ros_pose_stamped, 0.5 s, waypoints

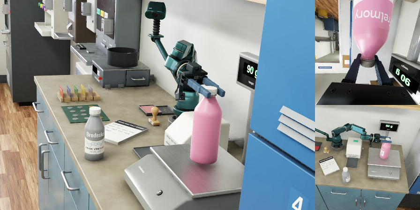R 180 530 325, -13 98 -14, -99 -13 0, 37. Camera 798 1643 680, -36 -88 -30, -93 36 6
pose: {position: {x: 0.1796, y: 0.5302, z: 0.3246}, orientation: {x: -0.569, y: 0.498, z: 0.493, w: 0.431}}
gripper: {position: 0.0371}

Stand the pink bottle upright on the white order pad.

pose: {position: {x: 0.2373, y: 0.3893, z: 0.3546}, orientation: {x: -0.562, y: 0.502, z: 0.489, w: 0.440}}
gripper: {position: 0.0268}
